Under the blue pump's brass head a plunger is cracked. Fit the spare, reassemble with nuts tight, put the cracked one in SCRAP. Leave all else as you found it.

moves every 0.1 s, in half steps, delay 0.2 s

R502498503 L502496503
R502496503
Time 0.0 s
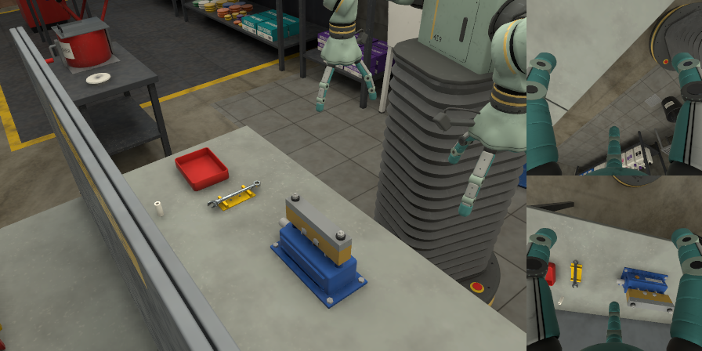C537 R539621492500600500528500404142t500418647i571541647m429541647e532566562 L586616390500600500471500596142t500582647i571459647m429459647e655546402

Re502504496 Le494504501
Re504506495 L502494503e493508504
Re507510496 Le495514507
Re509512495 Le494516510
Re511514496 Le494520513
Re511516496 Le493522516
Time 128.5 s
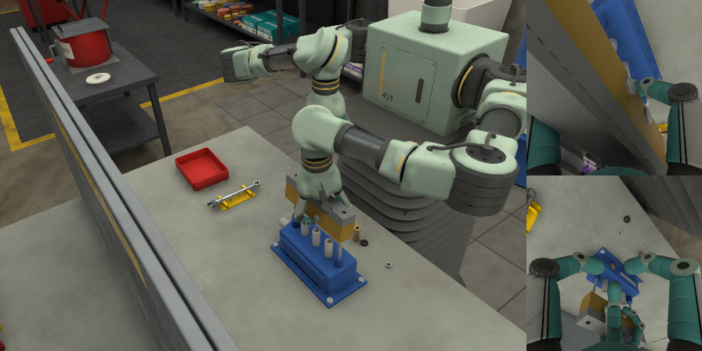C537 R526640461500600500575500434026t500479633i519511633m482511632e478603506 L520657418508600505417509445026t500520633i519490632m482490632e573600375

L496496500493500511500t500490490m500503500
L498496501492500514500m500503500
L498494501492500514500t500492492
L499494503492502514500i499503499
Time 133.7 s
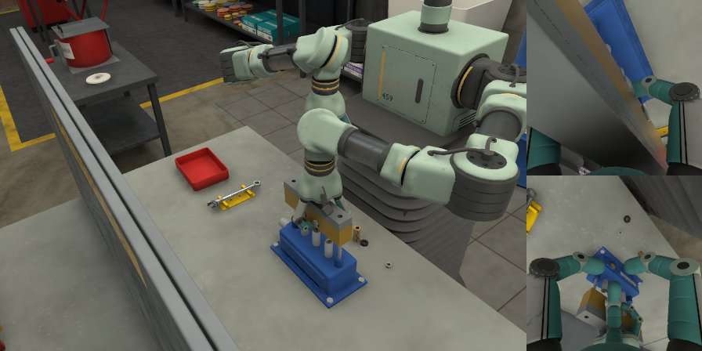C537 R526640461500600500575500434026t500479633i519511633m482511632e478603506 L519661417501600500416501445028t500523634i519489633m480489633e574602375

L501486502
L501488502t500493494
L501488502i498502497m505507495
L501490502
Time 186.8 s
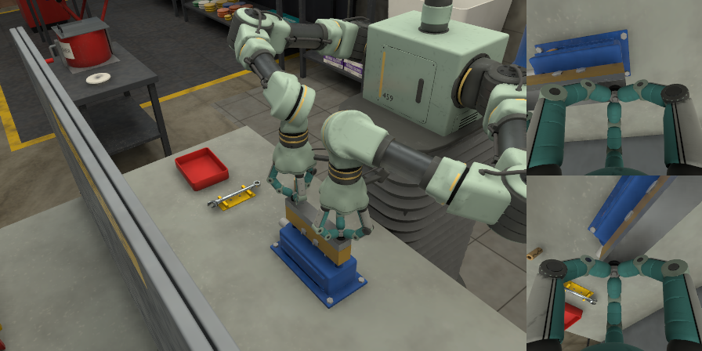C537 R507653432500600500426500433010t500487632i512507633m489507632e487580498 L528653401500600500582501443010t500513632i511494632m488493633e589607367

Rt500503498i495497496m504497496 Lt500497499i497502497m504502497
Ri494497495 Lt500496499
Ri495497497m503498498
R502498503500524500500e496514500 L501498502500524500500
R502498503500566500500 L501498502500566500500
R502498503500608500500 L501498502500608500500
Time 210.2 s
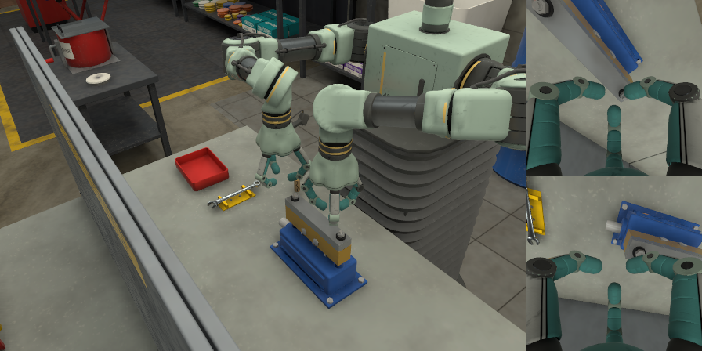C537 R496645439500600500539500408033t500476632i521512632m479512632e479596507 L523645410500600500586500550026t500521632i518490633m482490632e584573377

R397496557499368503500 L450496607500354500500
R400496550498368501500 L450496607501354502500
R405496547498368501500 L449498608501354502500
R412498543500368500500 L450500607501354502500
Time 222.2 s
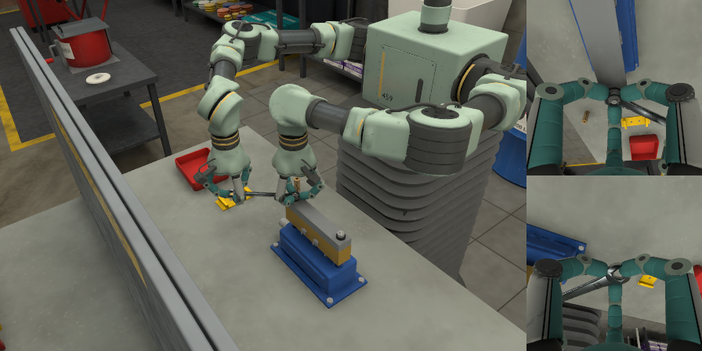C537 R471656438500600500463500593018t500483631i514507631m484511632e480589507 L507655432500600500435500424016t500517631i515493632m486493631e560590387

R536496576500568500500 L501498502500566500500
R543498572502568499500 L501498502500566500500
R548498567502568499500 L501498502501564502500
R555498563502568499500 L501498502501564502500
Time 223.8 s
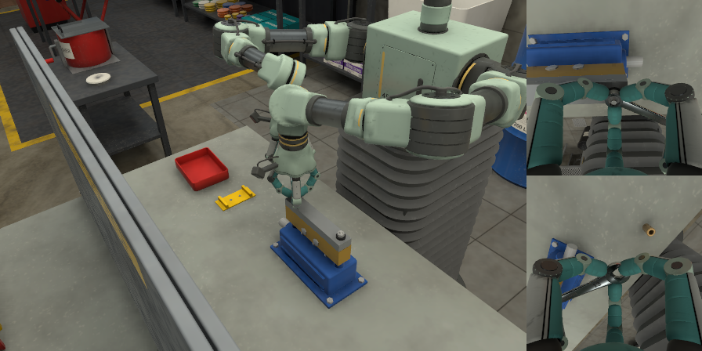C537 R507656468500600500586500551018t500482631i515506631m484510631e472595530 L507655432500600500415500552016t500516631i515492632m486493632e561584388

R584498477500568500500 L501498502500566500500
R581498472499566498500 L501498502500564500500
R572498468499560498500 L503498501500556500500
R561498470499550498500 L503498501500548500500
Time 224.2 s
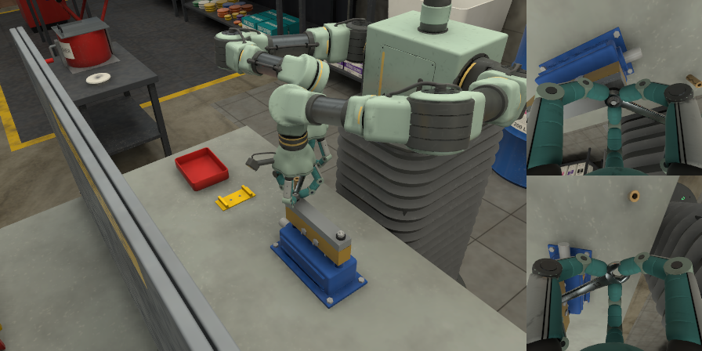C537 R519656466500600500598500517019t500482631i515505631m485510631e474598520 L507655432500600500438500579016t500516631i515493632m486492632e561583389

R547498473500540500500 L503498501501536502500
R535498477500530500500 L501498502501528502500
R523496484
L501498502500508500500i491503495m509505494
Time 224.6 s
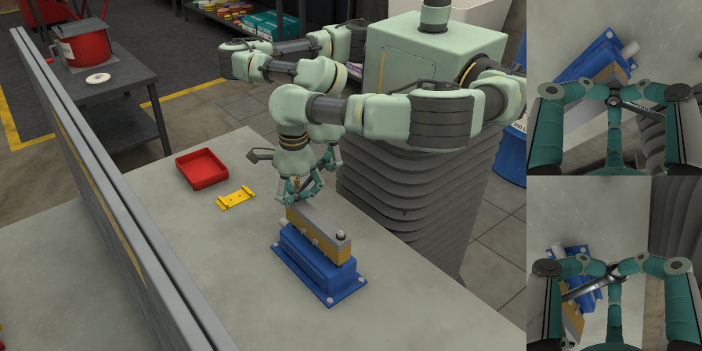C537 R527656462500600500600500492019t500482631i515505631m485510631e477601510 L507655432500600500460500592016t500516631i515494632m486492632e561582389

hold
hold
hold
R510498494500506500500 L503498501500504500500
R513498490500510500500 L503498501500508500500
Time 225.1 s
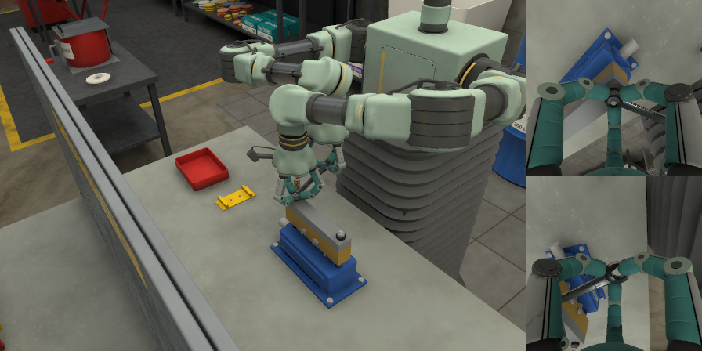C537 R529656461500600500599500486019t500482632i515505631m485510631e478602507 L507655432500600500466500594016t500516631i514493632m485492632e561582389

R513498490t500506496m507489493
hold
hold
hold
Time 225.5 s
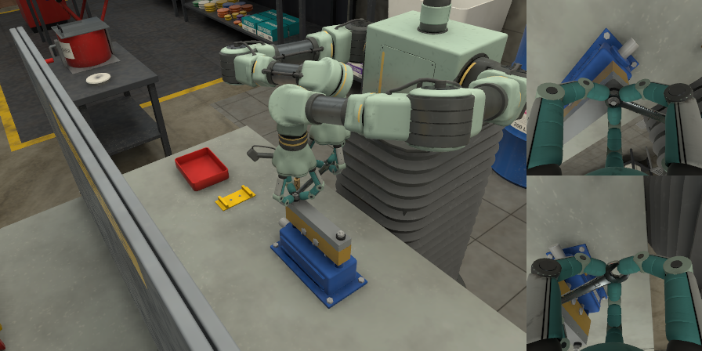C537 R529656460500600500598500483019t500481632i516504631m485509631e478602506 L507655432500600500469500595016t500515631i514493632m485492632e561582389

R492496507498484501500m505491495 L503498501500482500500
R476496518498468501500 L503496501500466500500t500497498i492502495m508505494
R474496519500468500500t500506497i494508499m504492496 L503496501500466500500
R481494515m505492495 L503494501500476500500t500497498i492501496m507504495
R491492508t500504498 L501492502t500497498
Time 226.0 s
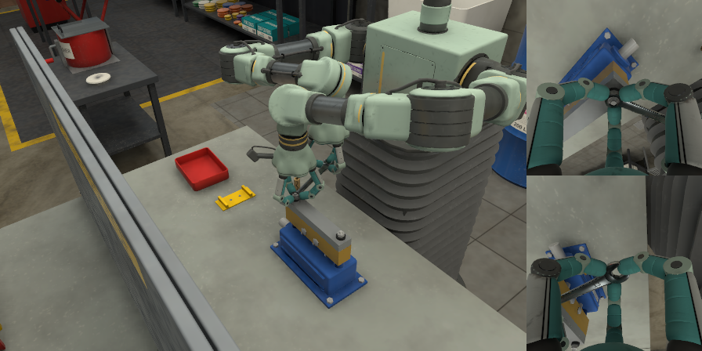C537 R528656461500600500599500489019t500482631i515505631m484509632e477602508 L507655432500600500464500593016t500516631i514493632m485492632e561582389

R498488504 L503488501
R501484502t500503499i496504499 L503482501i493501496
R501478502 L504478500
R501468497498494501500 L509466492500492500500
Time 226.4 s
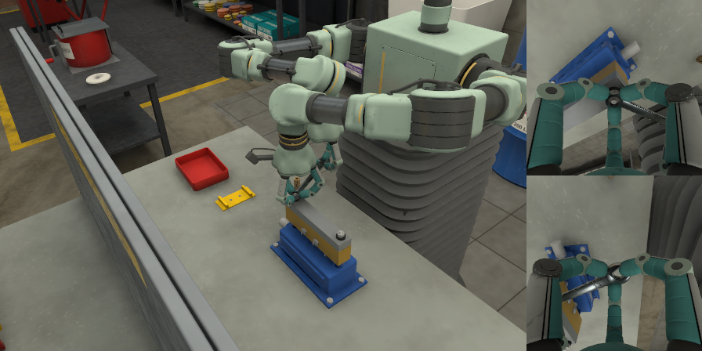C537 R526655463501600500600499498019t500483631i514507631m483510632e476600511 L507654432500600500454500589017t500516631i515493632m486492632e561582389

R499458489498484501500 L518458478500482500500m506503496
R493464472501464502500 L537462451500462500500
R489476453501446502500m506492495 L555476427500444500500
R483488434501432502500 L566490407500430500500
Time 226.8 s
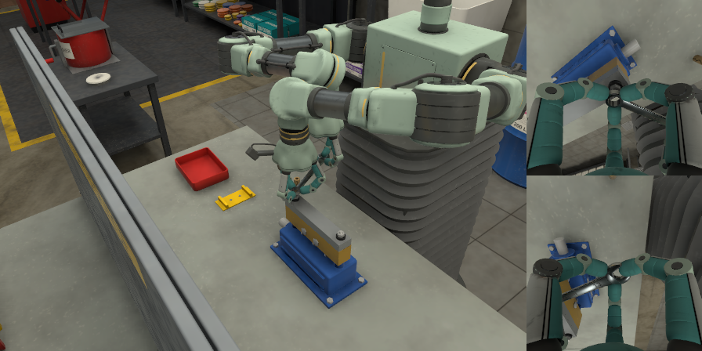C537 R526651462500600500600500501019t500483631i514507631m483510632e477597511 L508650431500600500451500587017t500516631i515493632m486492631e563579389

R478494421500426500500 L571496399500422500500
R473496409500422500500 L572496397499420498500
R473500405499424498500i496504499 L571498399499422498500
R475510408498432501500 L563510413499430498500
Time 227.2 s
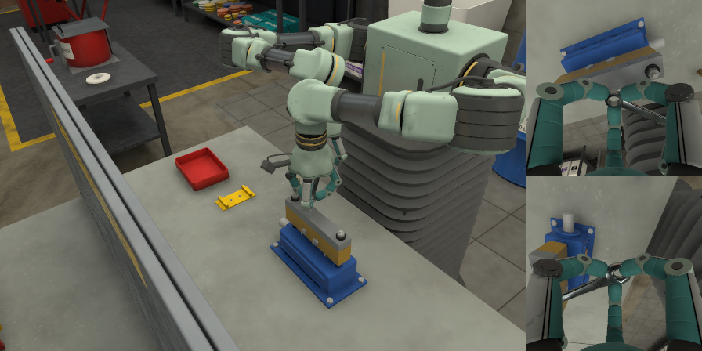C537 R523648454500600500594500533019t500483631i514507631m484511632e479592507 L516648418500600500426500567017t500516631i515493632m486492631e574578380

R480520421498444501500 L553522431499444498500
R488520447498462501500 L534520455499462498500
L519512477
L508502493498492501500
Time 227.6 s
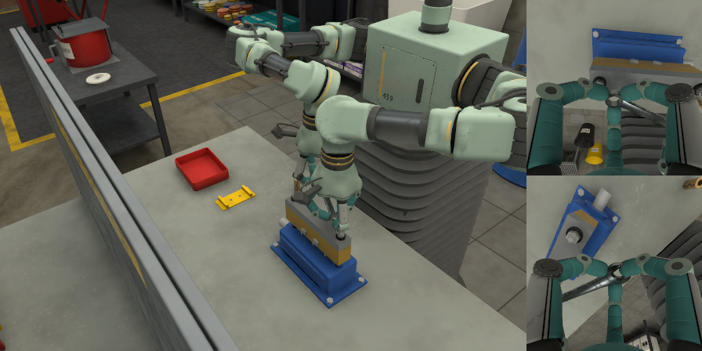C537 R519649439500600501575499566019t500483631i515507631m484511632e484589499 L526649403500600500406500534017t500516631i515493632m486492631e588581372

hold
hold
hold
R500490500508502498500 L500500500508500498500t500497499i492500497m506504496
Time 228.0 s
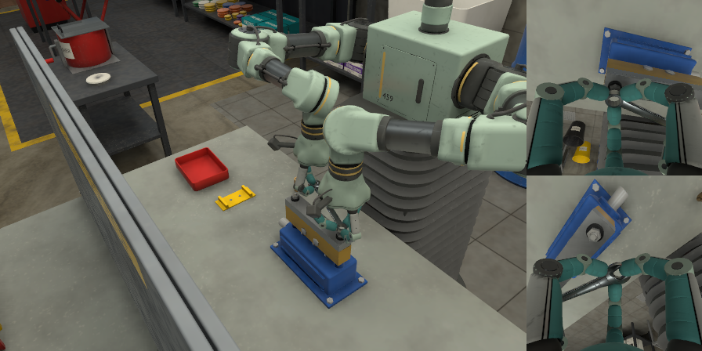C537 R518651435500600500568500573019t500483631i514507631m484511632e485590497 L528651400500600500403500525017t500516631i515493632m486492631e591582370

R500482500516502496500 L498502501516500496500
R497476499524502493500 L498504501524500493500
R499476498524502493500 L499506503527500494500
R499484498519502496500 L501506502520500495500
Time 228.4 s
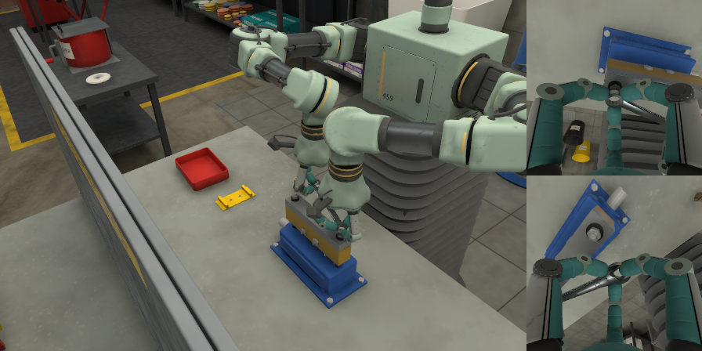C537 R518651435501600503568497573019t500483631i514507631m484511632e486589496 L528651400501600503403500525017t500517632i514492632m485492631e591583370

R499494498 L502506499t500496498i496505497
R502500499 L502504499t500498498i499504498m503501498
R502502499502500499500 L503504501
R501504502 L503504501
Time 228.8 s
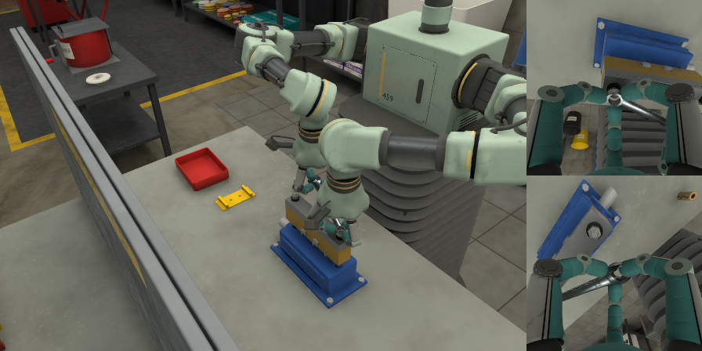C537 R518648435504599514568487572019t500483631i514507631m484511632e490586491 L528652400504599514403500525016t500517632i512489632m486493631e592586369

Li499504498
R498502504 L499502503
R495500503 L495500503
R496500505 L496500505t500496498i499505498
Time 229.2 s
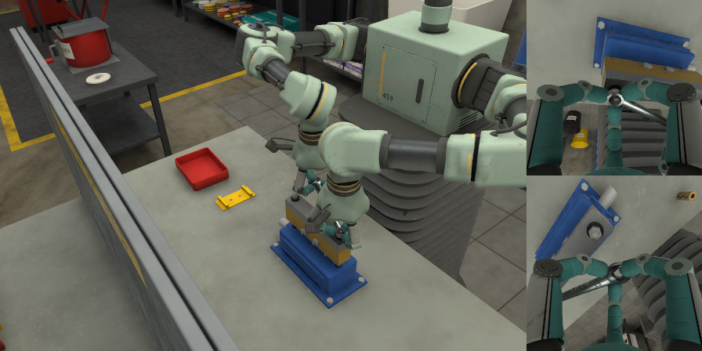C537 R518649434504599515568486572019t500483631i514507631m484511632e490586491 L528653400504599515403500525017t500518632i512490631m486493631e592587369

R499498505 L500498504i498505498m504502498
R502498508 L502498508t500495498i498506498m505502497
R503498510498502501500 L503500510
R503502510497502502500 L503500510496500500500i498506498m504502498
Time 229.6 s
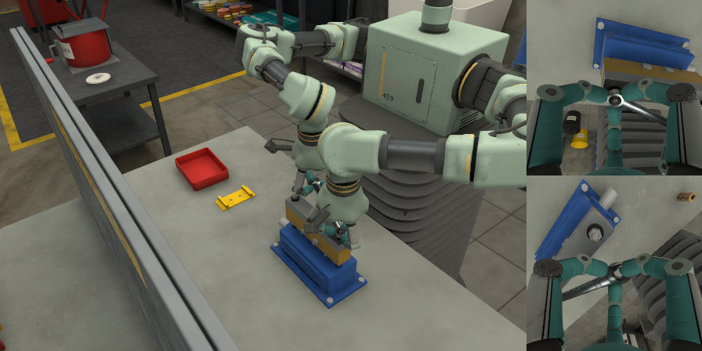C537 R518649435504599515568486572019t500483631i514507631m484511632e490587491 L528654400504599515403500525017t500518632i513491631m486493631e592587369

R503508510492502502500 L502500508492500502500
R500512509488502502500 L502500508488500502500
R500518507484502504500 L501500506484500504500
R499520505482502505500 L501502506481500504500
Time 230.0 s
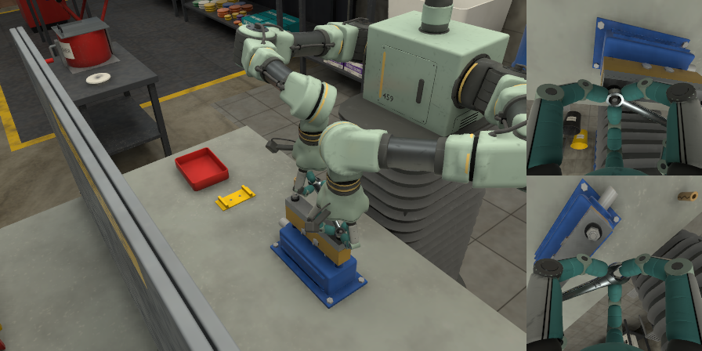C537 R518650435504599514568487572019t500483631i514507631m484510632e489587492 L528654400504599514403500525016t500518632i513491631m487493630e592587369

R499522505482502505500e480534518 L500504504481502504500
R499518503484502504500 L499506503486502503500i498507498m502501499
R499514503488500502500 L501506502489500501500
R498508501 L501506502494500501500
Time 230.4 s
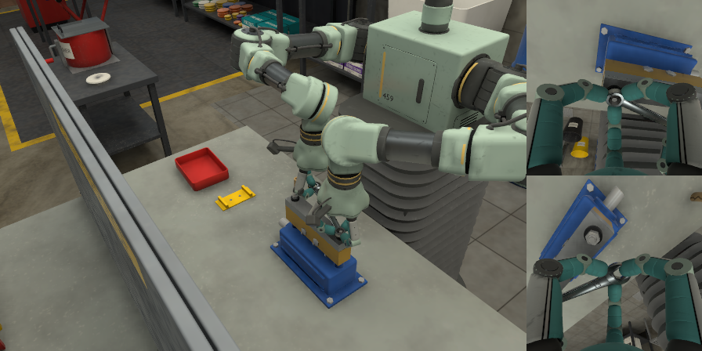C537 R518653435501600505568495573019t500483631i514507631m483510632e486590495 L528654400501600505403500525016t500518632i513491631m487493630e591585369

hold
hold
R501500502500502500500
hold
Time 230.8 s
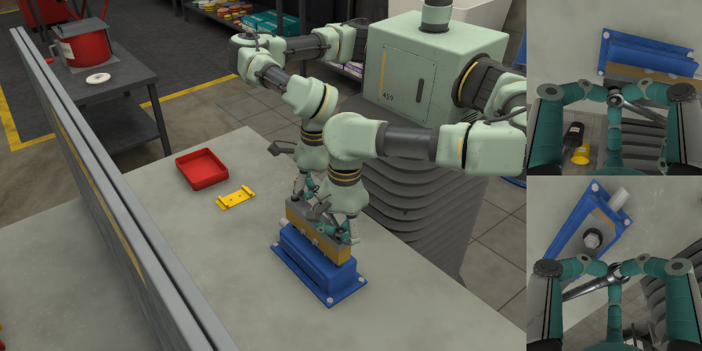C537 R518655435500600500568500573019t500483631i514507631m484510632e484593497 L528654400500600500403500525016t500518632i513492631m487493630e590584370

hold
R499494503 L501502502
R499490503 L501498502
R499486503 L501492502
R499482503 L501486502
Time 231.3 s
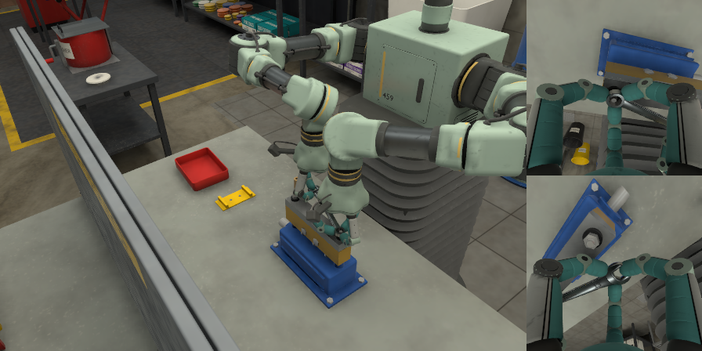C537 R518655435500600500568500573019t500483631i515507632m484510631e484593497 L528654400500600500403500525016t500518632i513492631m487493630e590584370

R499478503 L501482502
R501478502 L501478502
R502482503 L502480503t500494496
hold
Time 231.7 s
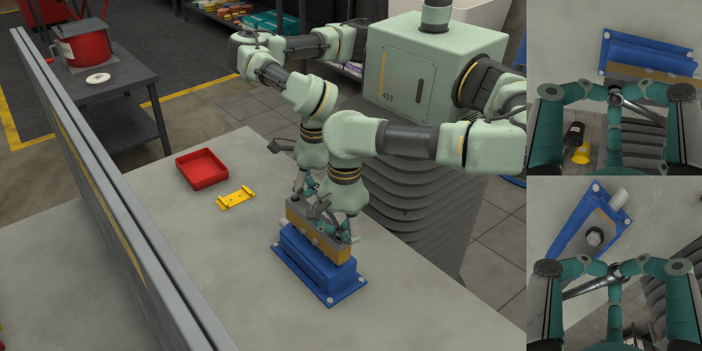C537 R518653435500600500568500573019t500483631i514507631m484510632e484592497 L528653400500600500403500525017t500518632i514492632m487493631e590583370

hold
hold
Lm501502500
hold
R499496503
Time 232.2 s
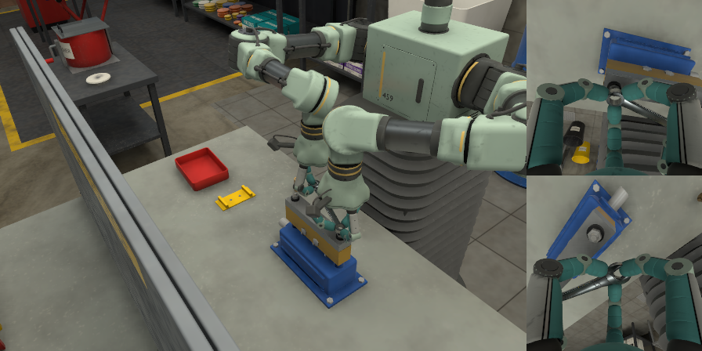C537 R518651435500600500568500573019t500483631i514507631m484510632e485591497 L528651400500600500403500525017t500518632i514492632m487493631e591582370

R505490504508504498500 L502500503508504498500
R509482504516508496500 L504502502516506496500
R514476504524510493500 L504504500524510493500
R514476501526510492500 L504504500526510492500
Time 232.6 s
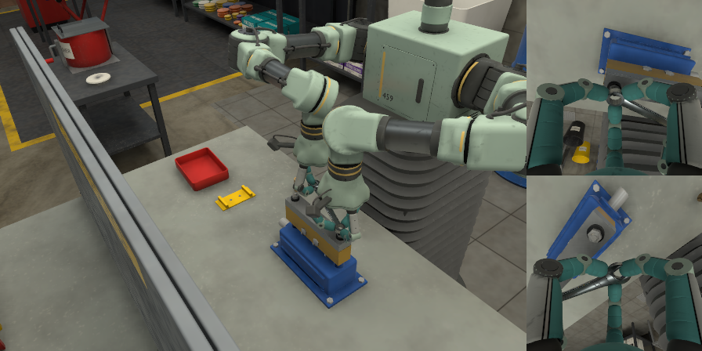C537 R518651435500600501569499573019t500483631i514507631m484510632e485590497 L528651400500600501403500525017t500518632i514492632m487493632e591582370

R512484500519508494500 L504506500
R507494500 L503506501
R503500501 L503504501504502500500
R503502501 L503504501
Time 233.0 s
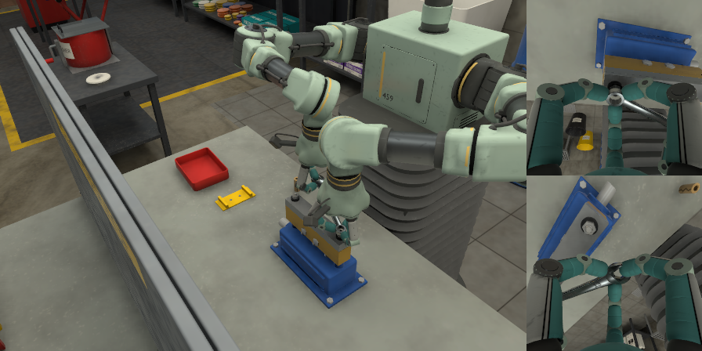C537 R520648435504599513571488569019t500483631i514507631m484510632e489587492 L529652400505599513405501530017t500518632i514492632m487494632e592585369

R503504501 L503502501
L503502501
R498502504 L499502503
R493500504 L496500505
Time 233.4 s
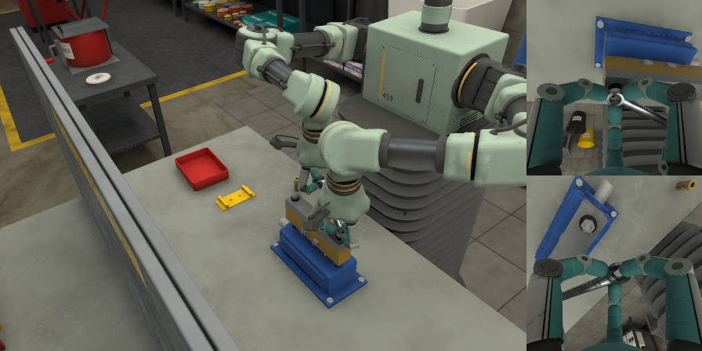C537 R521649435505599515572486568019t500483631i514507631m484510632e490587491 L529653400505599515405500531017t500518632i514492632m487494632e592586369

R496500505
R499498505 L500498504
R502498508 L504498507
R503498510 L505498509
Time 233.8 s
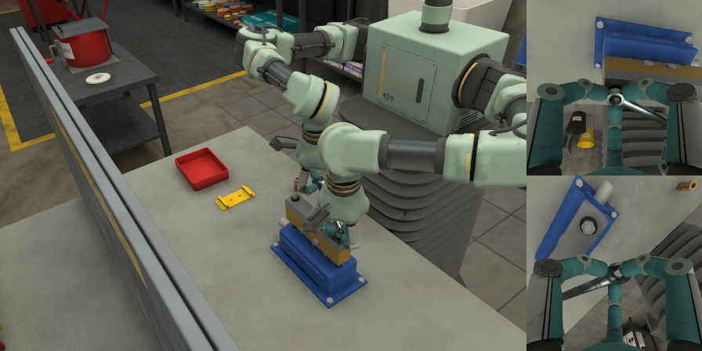C537 R520649435505599515572486568019t500483631i514507631m484511632e489588491 L528654400505599515405500531017t500518632i514492632m487494632e592587369

R503502510497502502500 L505498509496500500500
R503506510493502504500 L502498508492500502500
R502512508489502504500 L501500506487500505500
R501516506484500504500i497504500 L500500504485500506500
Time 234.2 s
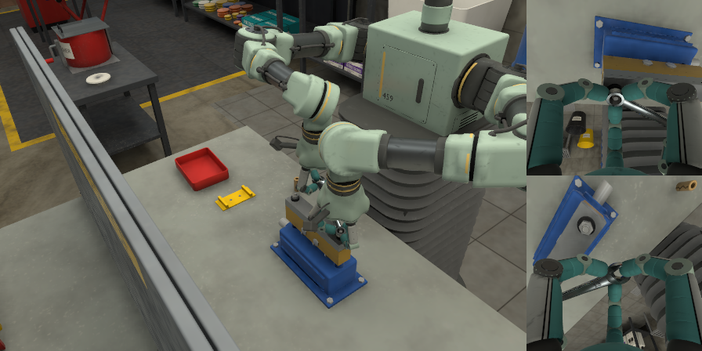C537 R521649436505599514572486568019t500483631i514507631m484510632e489588491 L529654401505599515405500531017t500518632i514492632m487494632e592587369

R500520504482502505500 L500500504482500505500
R499522503482502505500 L501500502482500505500
R499518503484502504500 L501502502484500504500
R498514501489500504500 L500504500489500504500
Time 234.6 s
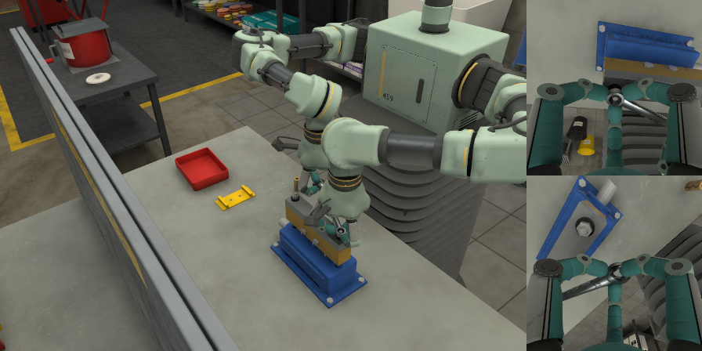C537 R521652436503600508572493569019t500483631i514507632m483510632e487590494 L529654401502600507405500530017t500518632i514492632m487494632e591585369

R501508502492500502500
hold
hold
hold
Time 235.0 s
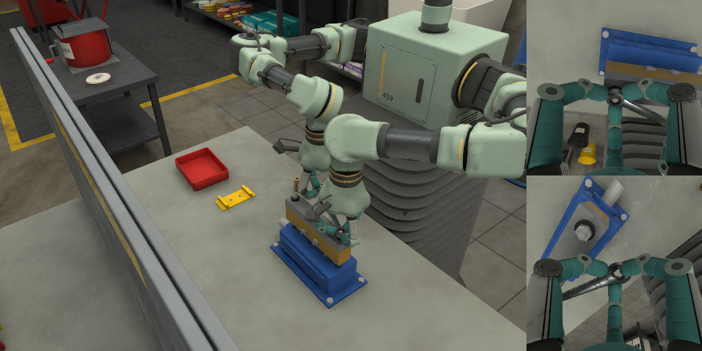C537 R521655436500600501572500569019t500483631i514507632m484511632e485593496 L528655400500600500405500530017t500518632i514492632m487494632e591584370

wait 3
R497498502
hold
hold
Ri496504499
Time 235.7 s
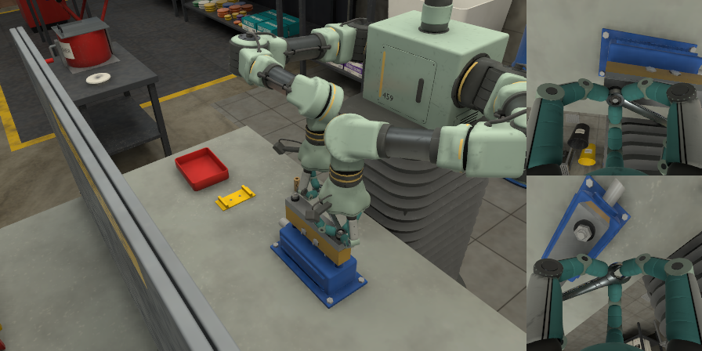C537 R521655436500600500572500569019t500483631i514507632m484511632e485593496 L528655400500600500405500530017t500518632i514492632m486494632e591584370

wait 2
R506498503500508500500t500504498i494502498m508490493 L501498502500506500500t500491495i495508495m505502497
R516498504500516500500t500504497i493502497m509489492 L501498502500514500500
R538498506500532500500m508489493 L501498502500530500500
R557496507500546500500 L501496502500546500500t500492495
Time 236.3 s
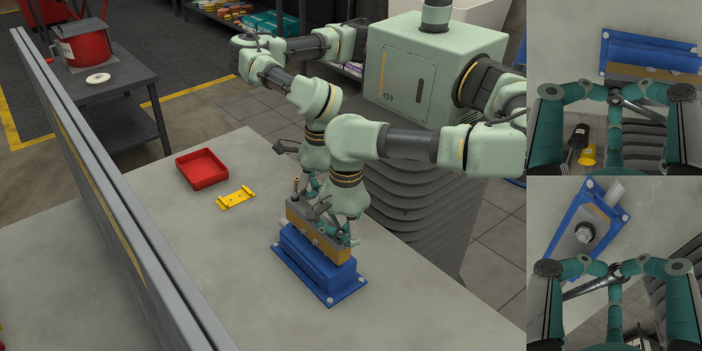C537 R520655436500600500573500569019t500483631i514507632m484511632e485593496 L528655400500600500405500531017t500518632i514492632m486494632e591584370

R574496504500558500500i494503498 L501496502500558500500
R580496498500564500500 L501496502500564500500
R581498493500566500500 L501498502500564500500
R580498487500566500500i494504498 L501498502500564500500
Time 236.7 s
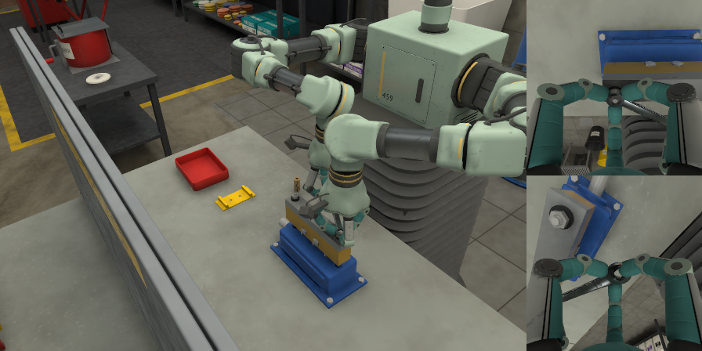C537 R527655436500600500585500553018t500483631i514507631m484510631e486595493 L528655400500600500413500549016t500518632i514492632m487493631e591584370

R578498479500566500500 L501498502500564500500
R576498472500566500500 L499496503500566500500
R572498466500566500500 L499496503500566500500
R569498460500566500500 L499496503500566500500
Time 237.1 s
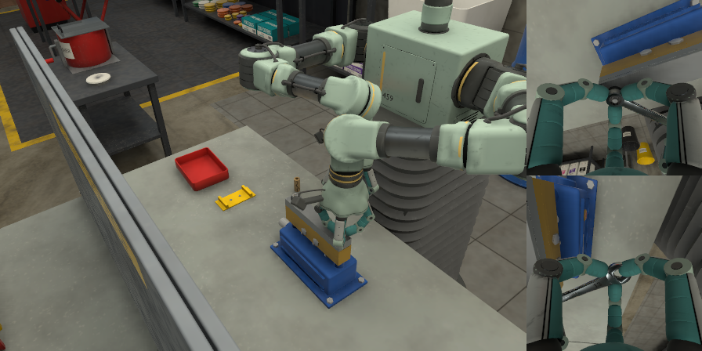C537 R540655434500600500598500521018t500483631i514507631m484510631e492598485 L528655400500600500435500576016t500518631i514492632m487493631e591583370

R565496453500568500500 L500496504500564500500
R558496453497564499500 L500498504500562500500
R542498465498548501500 L500498504500546500500
hold
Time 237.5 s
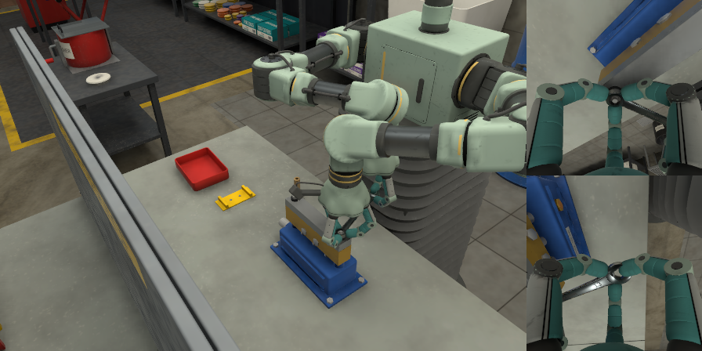C537 R550655428500600501599500487018t500483631i514506631m484510631e500601476 L528655400500600500465500594016t500518631i514492632m487493631e590582371

Li495510494
R504496500
L502496503
hold
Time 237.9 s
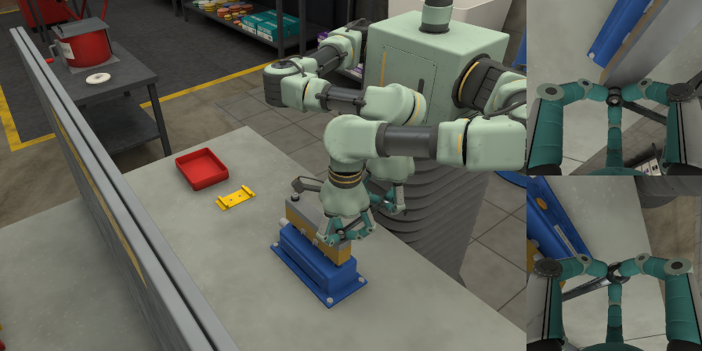C537 R555655423500600500594500467018t500483631i514506631m484510631e505602471 L528655400500600500484500599016t500517631i514492632m487493631e590581371

R500496504500498500500 L502496503498498501500t500493496i495509495
R490498515500488500500t500504498i495505499m506490494 L502496503498486501500
R482498524500478500500 L502496503500476500500t500494496i495507496m503502498
R482496524500480500500t500503499m506491495 L502496503500478500500
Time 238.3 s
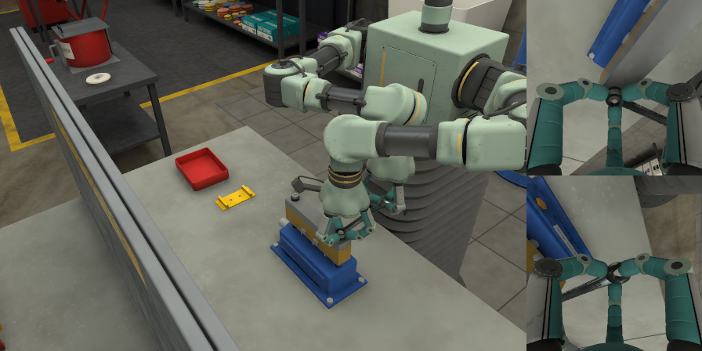C537 R556655423500600500594500467018t500483631i514506631m484510631e505602471 L528655400500600500484500599016t500517631i514492632m487493631e590581371

R488494519i496505499 L500494504
R493490511m506491495 L500490504
R497488506 L502488503t500494497m502501499
R500484504500500500500 L502482503
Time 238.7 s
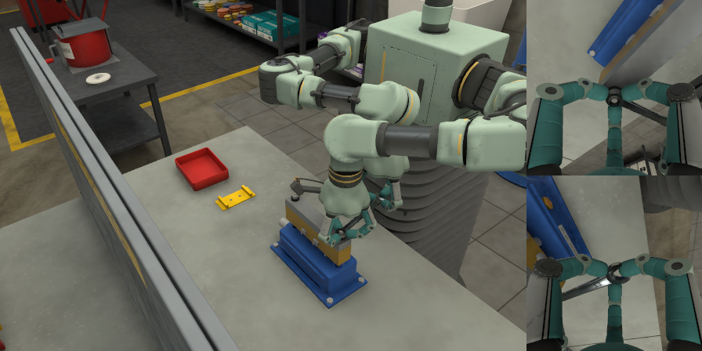C537 R553655426500600500597500477018t500483631i514507631m484510632e503601474 L528655400500600500474500597017t500518631i515492632m487493631e590581371

R497482506500496500500t500502499i496504500 L502480503500496500500
R476484523500478500500e479496519 L500482504500476500500i496506496
R453488538500454500500m505491495e457492541 L501488502500452500500
R430492547500436500500i496504499 L501492502500434500500
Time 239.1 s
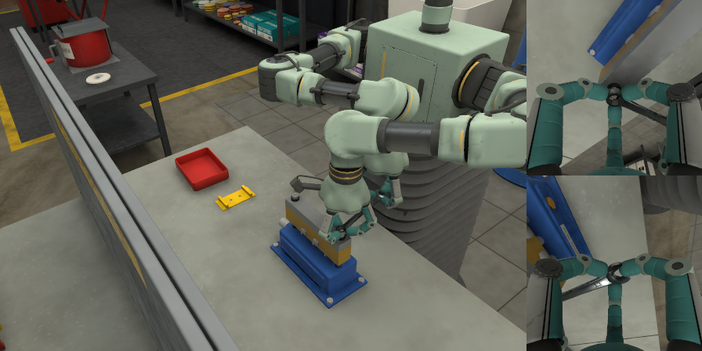C537 R553653426500600500598500479018t500483631i514507631m484510632e502600474 L528653400500600500472500596017t500518632i515492632m487493632e591580371

R417494548500426500500 L501494502500426500500
R411494542500424500500 L499494503500422500500
R407494535500424500500 L502494503500422500500
R404494522500424500500 L502496503500422500500
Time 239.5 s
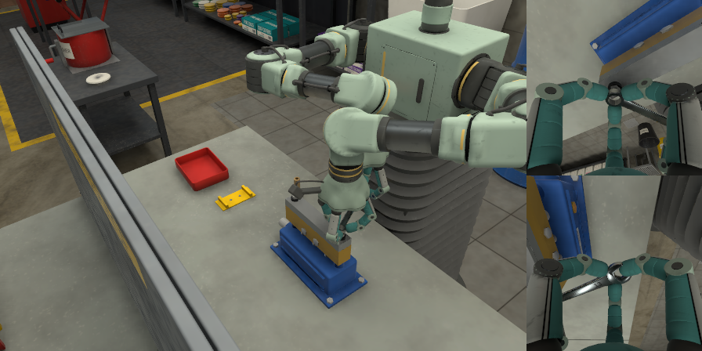C537 R543652433500600500599500512019t500483631i514507631m484510632e495598481 L528652400500600500442500582017t500518632i515492632m487493632e591581371

R403494512500422500500 L502496503500422500500
R402494501500422500500 L502494503500422500500
R406494494500426500500 L500494504500424500500
R432494493500446500500 L502494503500444500500e495500503
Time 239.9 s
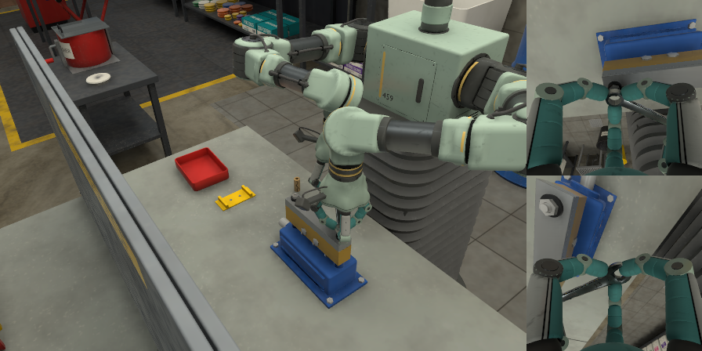C537 R528652436500600500586500552019t500483631i514507631m484510632e487593492 L528651400500600500414500551017t500518632i515492632m487493632e591582370

hold
L502496503
hold
hold
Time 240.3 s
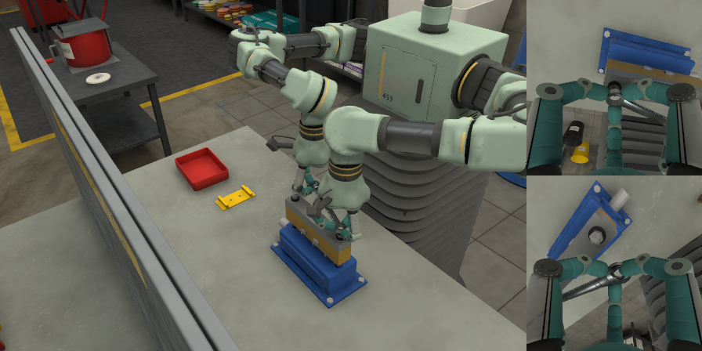C537 R517651435500600500567500574019t500483631i514507631m484511632e485590497 L528651400500600501403500524017t500518632i515492632m487493632e591582370

hold
R499490503508502498500 L501500502508500498500
R501484502516500496500 L501502502516500496500
R501478502524500493500 L503504501522500494500
R502476499525500495500 L503506501525500495500
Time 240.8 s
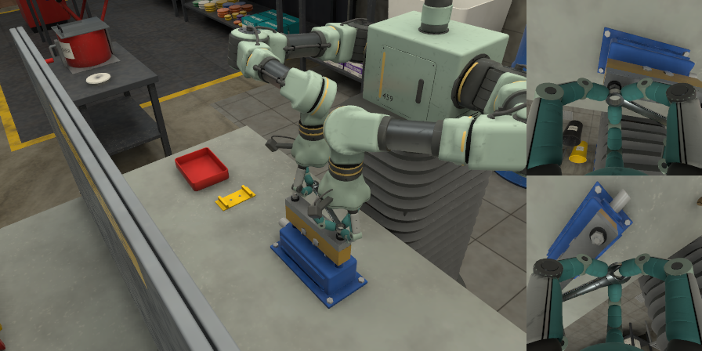C537 R517651435500600501567499574019t500483631i514507631m484510632e485590497 L528651400500600501403500523017t500518632i515492632m487493632e591582370

R502484499519502496500m506492495 L503506501519500496500
R502494499 L503506501
R503500501 L503506501
R500502500 L504504500
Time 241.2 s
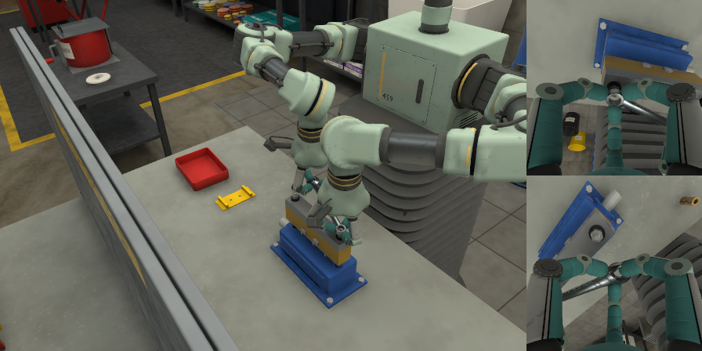C537 R517648435503599513566488574019t500483631i514507631m483510632e489586492 L528652400503599513403500523017t500518632i515492632m487493632e592586369

R501504502 L503504501
hold
R498502504 L498502501
R495500503 L495500503
